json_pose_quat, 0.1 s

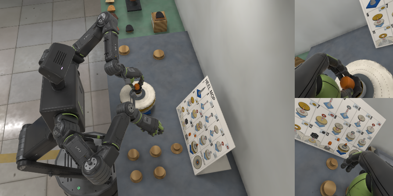R 435 -228 974, 3 2 -100, 96 -27 2, 62, tips 15 8 124, 24 85 125, 6 85 125, -10 41 66, -21 39 59. L 399 47 999, 5 -3 -100, -90 -44 -3, 21, tips 16 -28 124, 24 -64 125, 7 -63 125, -10 -43 56, -22 -41 51. Base. Camera 336 -920 2182, 7 59 -80, 99 -15 -2
{"right": {"position": [0.435, -0.228, 0.974], "rotation": [0.003, 0.798, 0.603, 0.017], "gripper": 0.062, "thumb": [0.015, 0.008, 0.124], "index": [0.024, 0.085, 0.125], "middle": [0.006, 0.085, 0.125], "ring": [-0.010, 0.041, 0.066], "little": [-0.021, 0.039, 0.059]}, "left": {"position": [0.399, 0.047, 0.999], "rotation": [0.001, 0.848, -0.530, 0.029], "gripper": 0.021, "thumb": [0.016, -0.028, 0.124], "index": [0.024, -0.064, 0.125], "middle": [0.007, -0.063, 0.125], "ring": [-0.010, -0.043, 0.056], "little": [-0.022, -0.041, 0.051]}, "base": [0.000, 0.000, 0.000]}

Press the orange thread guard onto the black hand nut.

{"right": {"index": [0.024, 0.086, 0.125]}, "left": {"position": [0.400, 0.047, 1.003], "rotation": [0.001, 0.847, -0.531, 0.027], "gripper": 0.006, "thumb": [0.018, -0.053, 0.116], "index": [0.022, -0.050, 0.121], "middle": [0.006, -0.051, 0.120], "little": [-0.021, -0.041, 0.051]}}
